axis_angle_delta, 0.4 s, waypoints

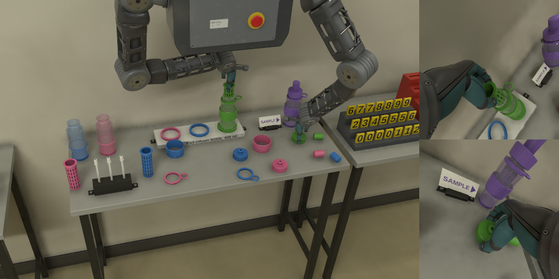R 201 -403 21, 1 -1 -100, 92 -40 1, 61, tips 15 10 125, 24 88 126, 6 86 125, -10 40 66. L 327 -120 231, 5 0 -100, -92 39 -5, 33, tips 15 -22 124, 24 -69 125, 7 -70 126, -10 -43 56. Base. Camera -1210 346 1213, 76 -19 -62, -23 -97 1

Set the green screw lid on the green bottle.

right position: -0.1 -0.1 0.0; rotation: -0.88 0.35 -0.32 0.1; gripper: 6.0; thumb: 0.0 -0.1 0.0; index: 0.0 -0.3 0.0; middle: 0.1 -0.1 0.0; ring: 0.0 0.0 0.0
left position: -0.1 0.0 -2.3; rotation: -0.93 -0.16 -0.32 0.1; gripper: 1.8; thumb: 0.1 -1.4 -0.3; index: -0.1 0.7 -0.2; middle: 0.0 0.8 -0.3; ring: 0.0 0.0 0.0
base: 0.0 0.0 0.0
